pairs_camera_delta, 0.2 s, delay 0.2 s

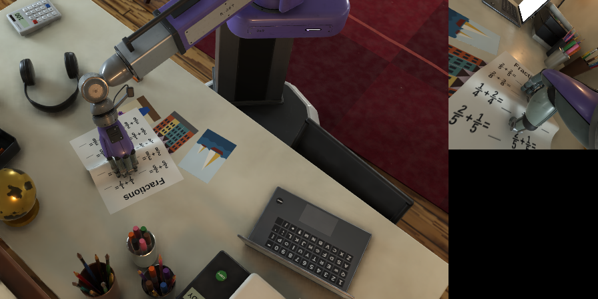R -265 26 1428, -4 51 86, 49 76 -42, 62, tips 15 7 122, 21 83 122, 4 85 123, -12 87 120, -28 88 104. Camera 1264, 3 -51 -86

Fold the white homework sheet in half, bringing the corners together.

position x=+0 y=+2 z=+4 rotation rx=-0.3 ry=+0.3 rz=-0.1 grip=-10 thumb thumb_x=+1 thumb_y=+8 thumb_z=+0 index index_x=+0 index_y=-8 index_z=+0 middle middle_x=+0 middle_y=-3 middle_z=+0 ring ring_x=+0 ring_y=-9 ring_z=+0 little little_x=+0 little_y=-9 little_z=+2
